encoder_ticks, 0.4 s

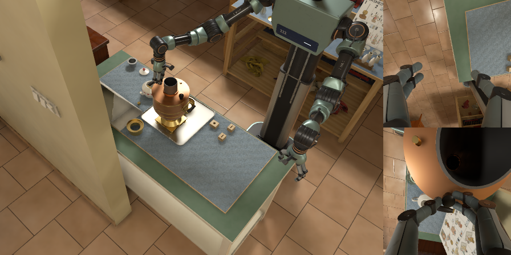R joints 44 29 54 21 -100 -35, 588 -498 310, 0 0 -100, 95 30 0, 18, tips 0 -17 145, 12 18 146, -12 17 146. L joints 56 10 53 6 -108 68, 661 331 381, 1 1 -100, -27 -96 -1, 92, tips 0 55 145, 12 -55 146, -12 -54 147. Torso joints 928. Base. Camera 1549 466 1664, -48 -37 -80, -64 77 4
2545,2381,2661,2290,905,1653,18,0,-17,145,12,18,146,-12,17,146,2682,2162,2649,2113,817,2820,92,0,55,145,12,-55,146,-12,-54,147,928,0,0,2048

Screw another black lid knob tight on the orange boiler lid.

2546,2379,2660,2288,903,2233,3,0,-13,144,12,15,145,-12,14,145,2682,2162,2649,2113,818,2821,92,0,56,145,12,-55,146,-12,-55,147,928,0,0,2048
